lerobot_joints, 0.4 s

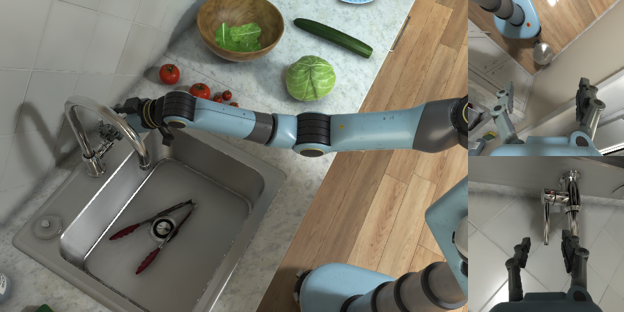R joints 57 23 50 -1 -52 17, 771 -559 1067, 73 -40 -55, 49 87 1, 58. L joints 11 132 140 128 -67 38, 269 331 1179, 0 0 -100, 0 100 0, 104. Torso joints 480. Camera 683 69 1915, -20 -47 -86, -96 26 8
{"right_j1.pos": 56.9, "right_j2.pos": 23.3, "right_j3.pos": 49.9, "right_j4.pos": -0.6, "right_j5.pos": -52.0, "right_j6.pos": 17.2, "right_grip.pos": 56, "left_j1.pos": 11.4, "left_j2.pos": 132.5, "left_j3.pos": 139.6, "left_j4.pos": 127.7, "left_j5.pos": -66.7, "left_j6.pos": 37.8, "left_grip.pos": 100, "t1.pos": 480.1}

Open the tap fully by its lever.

{"right_j1.pos": 65.4, "right_j2.pos": 22.2, "right_j3.pos": 30.9, "right_j4.pos": -3.0, "right_j5.pos": -40.7, "right_j6.pos": 16.0, "right_grip.pos": 37, "left_j1.pos": 11.5, "left_j2.pos": 132.5, "left_j3.pos": 139.7, "left_j4.pos": 127.7, "left_j5.pos": -66.8, "left_j6.pos": 37.8, "left_grip.pos": 100, "t1.pos": 480.1}
